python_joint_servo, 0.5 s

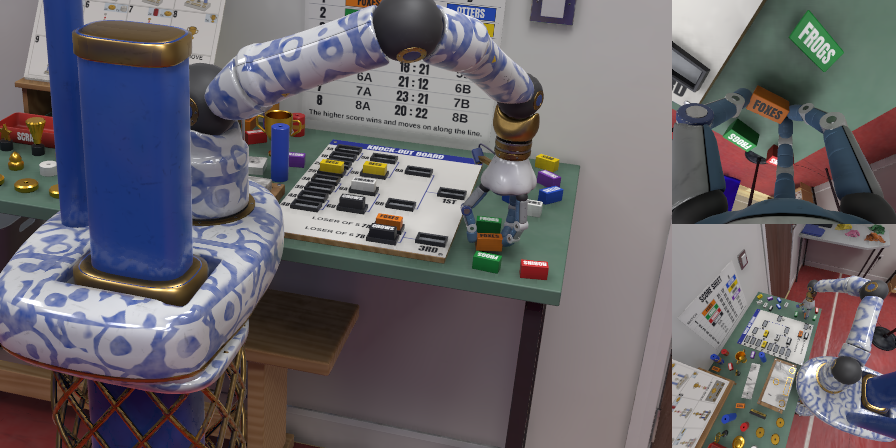R joints -82 -60 -125 93 -57 58 52, 295 -448 28, 0 0 -100, 24 -97 0, 31, tips 0 -48 147, 9 8 146, -9 8 146. Torso joints 584. Base. Camera -1269 -551 764, 88 22 -43, 26 -96 4
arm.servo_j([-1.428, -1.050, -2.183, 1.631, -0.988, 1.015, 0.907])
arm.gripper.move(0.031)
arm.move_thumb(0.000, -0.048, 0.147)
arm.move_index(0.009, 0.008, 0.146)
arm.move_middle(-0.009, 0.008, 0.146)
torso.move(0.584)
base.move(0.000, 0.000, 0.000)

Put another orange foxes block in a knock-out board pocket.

arm.servo_j([-1.313, -0.828, -2.135, 1.982, -0.923, 0.884, 1.234])
arm.gripper.move(0.016)
arm.move_thumb(0.000, -0.039, 0.146)
arm.move_index(0.009, 0.003, 0.145)
arm.move_middle(-0.009, 0.003, 0.145)
